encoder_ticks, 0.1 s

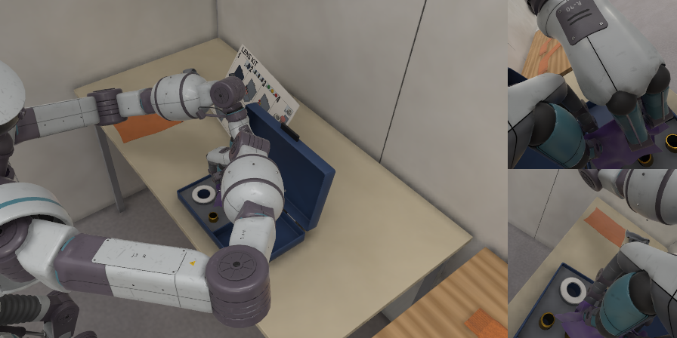R joints -47 122 71 112 118 -50 -44, 640 -159 180, 2 0 -100, 9 100 0, 0, tips 22 51 152, 30 68 154, 6 65 153. L joints 96 14 -58 85 84 -81 -29, 723 -161 179, -4 0 -100, 3 100 0, 0, tips 23 -49 152, 29 -69 154, 6 -66 153. Torso joints 418. Base. Camera 63 -968 1263, 46 53 -72, 77 -64 2
1508,3436,2852,3323,3390,1481,1551,0,22,51,152,30,68,154,6,65,153,3136,2207,1388,3018,3002,1132,1720,0,23,-49,152,29,-69,154,6,-66,153,418,0,0,2048

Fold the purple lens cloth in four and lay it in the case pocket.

1501,3424,2848,3316,3393,1479,1528,0,24,67,146,29,56,149,6,61,151,3132,2191,1381,3004,2990,1142,1717,0,24,-65,146,29,-56,149,6,-62,151,418,0,0,2048
